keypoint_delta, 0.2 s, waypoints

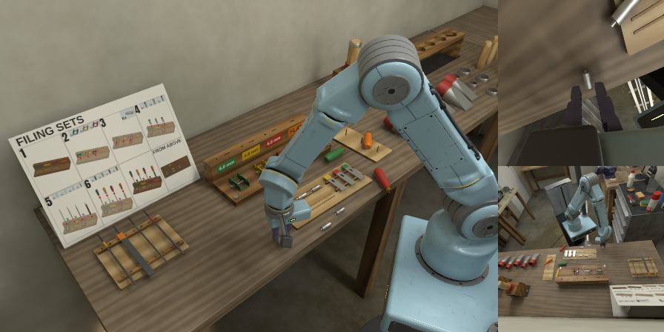R 64 781 678, 0 100 0, 94 0 34, 20. Camera 819, -1 63 77, 100 1 0

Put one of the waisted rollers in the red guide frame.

R501509500501500500500500500
